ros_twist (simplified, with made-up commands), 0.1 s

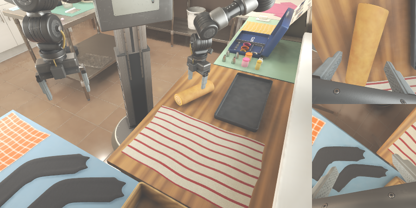R 490 -339 1084, 0 0 -100, 0 100 0, 110. L 364 210 898, 0 0 -100, 97 23 0, 86. Base. Camera 1096 -227 1482, -72 22 -65, 32 95 -4

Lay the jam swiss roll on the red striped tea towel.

right_twist: {linear: {x: 0.000, y: 0.000, z: 0.000}, angular: {x: 0.00, y: 0.00, z: 0.00}}
right_gripper: {position: 0.110}
left_twist: {linear: {x: 0.002, y: 0.001, z: -0.024}, angular: {x: 0.00, y: 0.00, z: 0.00}}
left_gripper: {position: 0.086}
cmd_vel: {linear: {x: 0.000, y: 0.000}, angular: {z: 0.00}}
